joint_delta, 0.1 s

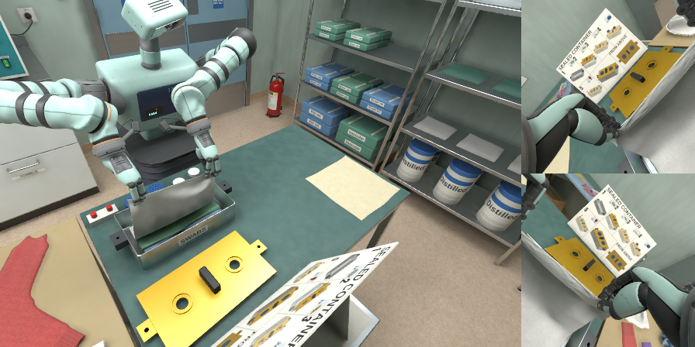R joints 119 88 -93 113 -119 75 -146, 552 -274 1031, 1 0 -100, 100 0 1, 0, tips 13 35 103, 19 45 105, 4 44 104. L joints 137 27 -104 85 111 -76 109, 558 -80 1013, 1 0 -100, -100 0 -1, 0, tips 11 -34 104, 20 -39 105, 3 -44 105. Torso joints 170. Base. Camera 1072 -375 1517, -55 53 -65, 65 76 6

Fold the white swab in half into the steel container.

R502479467476501461515500t502511496i498491496m500497498 L476489496475479514487500t503484494i496511495m500506497 B500500500
